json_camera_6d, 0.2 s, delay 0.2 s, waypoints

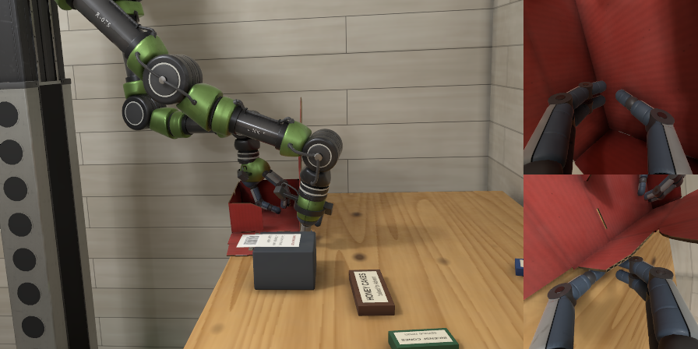R 113 118 1320, 7 48 87, 34 -83 43, 13, tips 0 -16 146, 12 15 147, -12 14 146. L 49 83 1537, 60 78 -16, -64 59 48, 13, tips 0 16 145, 12 -15 146, -12 -14 146. Base. Camera 1187, -4 -98 -19
{"right": {"position": [0.113, 0.118, 1.320], "rotation": [-0.936, -0.272, 0.223, 0.345, -0.833, 0.434], "gripper": 0.013, "thumb": [0.000, -0.016, 0.146], "index": [0.012, 0.015, 0.147], "middle": [-0.012, 0.014, 0.146]}, "left": {"position": [0.049, 0.083, 1.537], "rotation": [-0.470, 0.192, -0.862, -0.644, 0.594, 0.483], "gripper": 0.013, "thumb": [0.000, 0.016, 0.145], "index": [0.012, -0.015, 0.146], "middle": [-0.012, -0.014, 0.146]}, "base": [0.000, 0.000, 0.000]}

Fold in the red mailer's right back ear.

{"right": {"position": [0.092, 0.129, 1.307], "rotation": [-0.932, -0.311, 0.188, 0.362, -0.835, 0.414], "gripper": 0.014, "thumb": [0.000, -0.016, 0.146], "index": [0.012, 0.015, 0.147], "middle": [-0.012, 0.014, 0.147]}, "left": {"position": [0.049, 0.093, 1.540], "rotation": [-0.470, 0.192, -0.862, -0.648, 0.588, 0.484], "gripper": 0.038, "thumb": [0.000, 0.041, 0.149], "index": [0.012, -0.014, 0.147], "middle": [-0.012, -0.014, 0.146]}, "base": [0.000, 0.000, 0.000]}
